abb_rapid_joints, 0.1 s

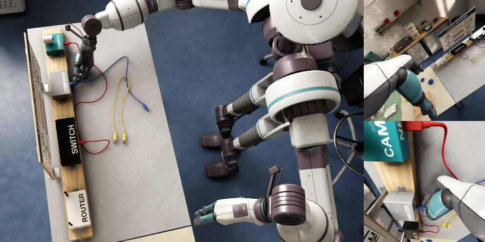R joints 56 38 -43 71 94 -62 125, 820 -183 53, 41 91 -11, -19 -3 -98, 0, tips 20 46 153, 24 73 155, 9 56 79. L joints 0 69 68 129 88 -108 21, 372 534 527, 0 0 -100, -100 0 0, 119, tips 21 14 152, 30 -130 154, 6 -130 154. Torso joints 524. Base. Camera 662 675 1711, -16 -35 -92, -98 13 12
T_ROB_R: MoveAbsJ [55.8,37.6,-43.5,70.9,94.5,-62.1,125.1], vmax, fine, tool0;
T_ROB_R: g_MoveTo 0.0;
T_ROB_R: Set_thumb [19.8,45.9,152.9];
T_ROB_R: Set_index [24.3,72.6,155.2];
T_ROB_R: Set_middle [8.9,56.3,78.7];
T_ROB_L: MoveAbsJ [0.5,68.9,67.8,129.3,88.4,-107.8,20.6], vmax, fine, tool0;
T_ROB_L: g_MoveTo 119.0;
T_ROB_L: Set_thumb [21.4,13.6,151.9];
T_ROB_L: Set_index [29.9,-129.6,153.6];
T_ROB_L: Set_middle [5.8,-130.1,154.5];
Set_torso [524.2];
Set_base [0.0,0.0,0.0];

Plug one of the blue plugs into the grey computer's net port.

T_ROB_R: MoveAbsJ [56.1,37.1,-43.5,70.3,94.3,-62.2,125.0], vmax, fine, tool0;
T_ROB_R: Set_thumb [23.3,58.9,148.9];
T_ROB_R: Set_index [26.7,57.6,150.2];
T_ROB_R: Set_middle [8.9,56.3,78.6];
T_ROB_L: MoveAbsJ [0.4,68.9,67.8,129.2,88.3,-107.7,20.5], vmax, fine, tool0;
Set_base [0.1,0.0,0.0];
